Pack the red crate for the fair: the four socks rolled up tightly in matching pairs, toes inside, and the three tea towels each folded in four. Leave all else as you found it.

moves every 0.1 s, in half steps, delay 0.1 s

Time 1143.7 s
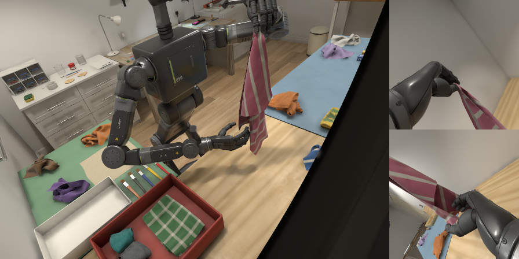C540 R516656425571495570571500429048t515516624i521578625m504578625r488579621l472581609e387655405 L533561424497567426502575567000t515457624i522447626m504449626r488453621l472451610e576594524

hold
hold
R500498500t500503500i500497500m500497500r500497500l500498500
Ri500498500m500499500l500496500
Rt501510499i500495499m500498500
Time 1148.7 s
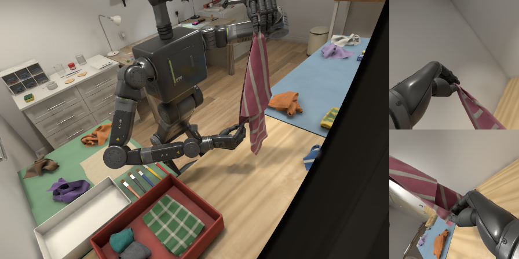C540 R516656426571495570571501429000t516540625i522553626m504552626r487547622l472549610e388656405 L533561424497567425502575567000t515456624i522447626m504450626r488453621l472451610e576594524

hold
hold
hold
hold
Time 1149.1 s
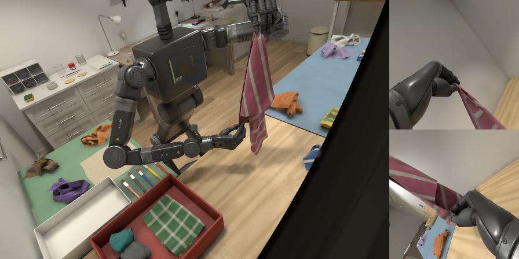C540 R516656426571495570571501429000t516540625i522553626m504552626r487547622l472549610e388656405 L533561424497567425502575567000t515456624i522447626m504450626r488453621l472451610e576594524

hold
hold
hold
hold
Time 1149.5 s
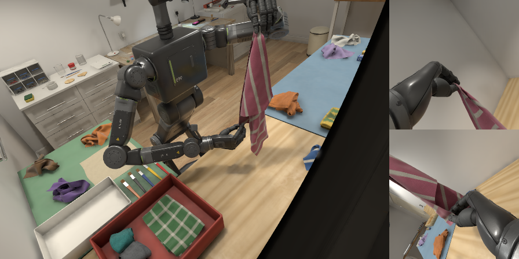C540 R516656426571495570571501429000t516540625i522553626m504552626r487547622l472549610e388656405 L533561424497567426502575567000t515456624i522447626m504450626r488453621l472451610e576594524

hold
hold
hold
hold
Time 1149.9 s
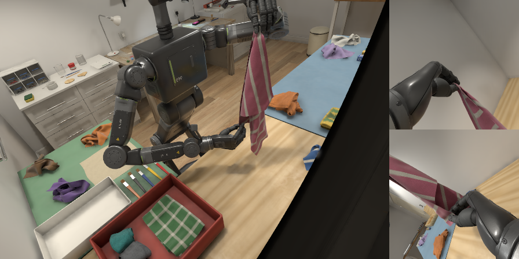C540 R516656426571495570571501429000t516540625i522553626m504552626r487547622l472549610e388656405 L533561424497567425502575567000t515456624i522447626m504450626r488453621l472451610e576594524

hold
hold
hold
hold
hold
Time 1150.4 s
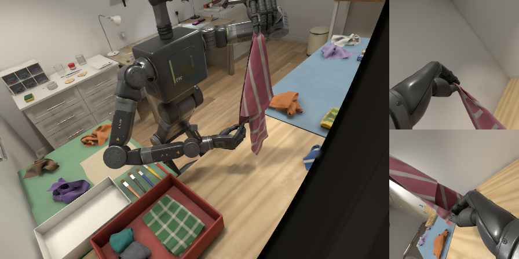C540 R516656426571495570571501429000t516540625i522553626m504552626r487547622l472549610e388656405 L533561424497567425502575567000t515456624i522447626m504450626r488453621l472451610e576594524

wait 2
R496498495495500501500 L506504506503500499500
R493496489489498503500 L514508511
R492496486486498503500 L521512515503498499500
R492496486486498503500 L522514518504498500500
